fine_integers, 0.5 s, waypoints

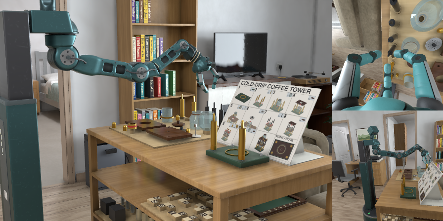R 783 -48 1026, 30 -7 -95, -82 48 -29, 35, tips 0 -26 152, 22 13 153, -22 13 152. Base. Camera -473 -1608 1273, 53 83 -18, 84 -54 -1
78266,-4756,102562,-14573,25089,-3117,3518,0,-2595,15194,2245,1296,15268,-2234,1289,15247,0,0,0

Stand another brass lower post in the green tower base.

80298,9401,100029,-17790,22257,-2943,3517,0,-2531,15206,2192,1250,15266,-2200,1255,15247,0,0,0
